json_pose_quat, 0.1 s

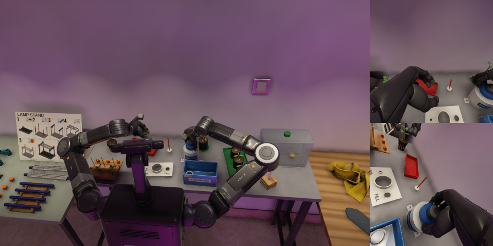R 486 -130 134, 1 -1 -100, 76 64 0, 52, tips 16 13 124, 22 81 126, 4 80 126, -12 72 122, -27 74 110. L 446 88 224, 17 -47 -87, -94 -34 0, 31, tips 15 -24 124, 23 -70 126, 6 -70 125, -10 -40 66, -21 -39 60. Base. Camera -469 -251 1089, 76 12 -64, 11 -99 -5
{"right": {"position": [0.486, -0.130, 0.134], "rotation": [0.005, 0.422, 0.907, -0.004], "gripper": 0.052, "thumb": [0.016, 0.013, 0.124], "index": [0.022, 0.081, 0.126], "middle": [0.004, 0.080, 0.126], "ring": [-0.012, 0.072, 0.122], "little": [-0.027, 0.074, 0.110]}, "left": {"position": [0.446, 0.088, 0.224], "rotation": [0.150, 0.792, -0.552, 0.211], "gripper": 0.031, "thumb": [0.015, -0.024, 0.124], "index": [0.023, -0.070, 0.126], "middle": [0.006, -0.070, 0.125], "ring": [-0.010, -0.040, 0.066], "little": [-0.021, -0.039, 0.060]}, "base": [0.000, 0.000, 0.000]}

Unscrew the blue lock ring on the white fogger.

{"right": {"position": [0.486, -0.131, 0.133], "rotation": [0.001, 0.446, 0.895, -0.002], "gripper": 0.055, "thumb": [0.016, 0.011, 0.124], "index": [0.022, 0.082, 0.126], "middle": [0.004, 0.082, 0.126], "ring": [-0.012, 0.075, 0.122], "little": [-0.027, 0.078, 0.110]}, "left": {"index": [0.023, -0.070, 0.125]}}
